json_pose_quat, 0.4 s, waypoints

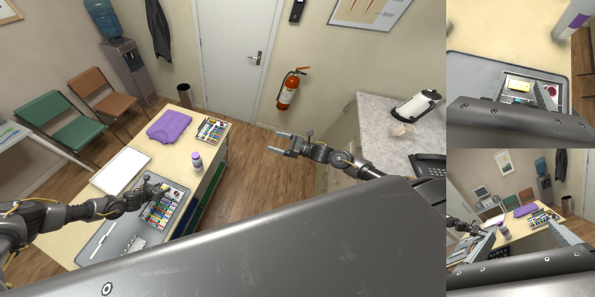R 479 -378 298, 69 71 -16, 70 -70 -15, 110. L 493 232 61, 49 -40 -77, -63 -78 0, 58. Base. Camera 119 -19 882, 54 -15 -83, -26 -96 0
{"right": {"position": [0.479, -0.378, 0.298], "rotation": [0.297, -0.720, -0.245, -0.578], "gripper": 0.110}, "left": {"position": [0.493, 0.232, 0.061], "rotation": [0.113, 0.888, -0.312, 0.318], "gripper": 0.058}, "base": [0.000, 0.000, 0.000]}

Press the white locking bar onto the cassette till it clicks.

{"right": {"position": [0.478, -0.378, 0.298]}, "left": {"position": [0.455, 0.298, 0.078], "rotation": [0.111, 0.890, -0.308, 0.318], "gripper": 0.025}}
